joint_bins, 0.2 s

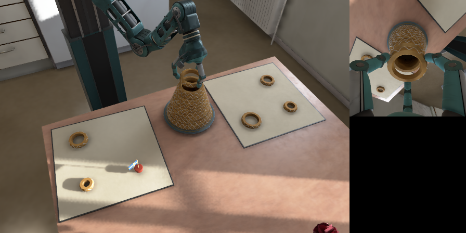R joints -26 37 107 -20 -108 -162, 523 178 230, 0 0 -100, -100 7 0, 85, tips 0 -53 152, 44 25 152, -43 25 152. Torso joints 782. Base. Camera 1141 -309 948, -52 35 -78, 55 83 0

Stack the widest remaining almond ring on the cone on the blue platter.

128 126 128 128 130 128 122 128 128 128 128 128 128 128 128 128 128 128 128 128
